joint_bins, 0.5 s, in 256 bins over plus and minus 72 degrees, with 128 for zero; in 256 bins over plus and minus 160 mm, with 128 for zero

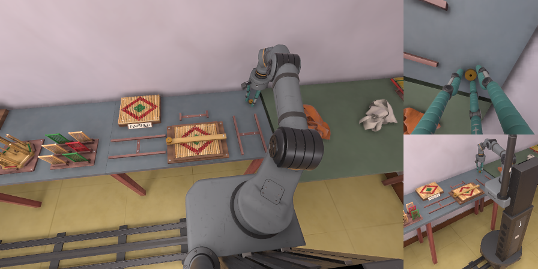R joints 40 -28 81 47 -16 60 1, 663 -202 19, 0 0 -100, 49 87 0, 39. Torso joints 781. Base. Head -6 61. Camera 5 162 862, 48 -5 -87, -11 -99 0

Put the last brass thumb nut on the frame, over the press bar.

127 129 129 127 128 128 128 47 128 128 128 128 128 128
